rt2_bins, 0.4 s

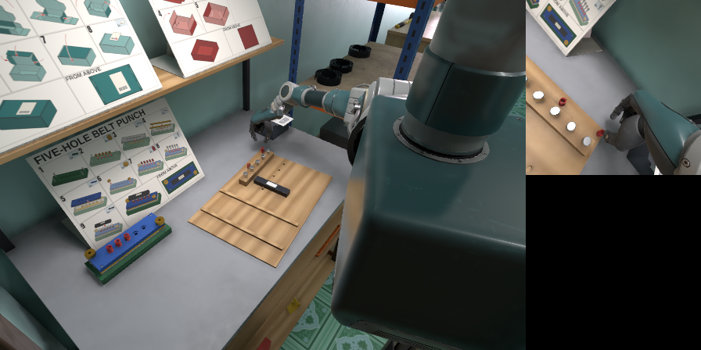R 415 -668 73, 0 0 -100, 100 -2 0, 13, tips 15 27 124, 15 67 126, 7 43 74, -10 40 66, -22 39 60. Base. Camera 141 265 736, 20 -73 -66, -96 -29 3

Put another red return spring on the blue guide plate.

0 125 122 120 128 128 128 220 128 128 128 128 128 128 128 128 128 128 128 128 128 128 128 128 128 128
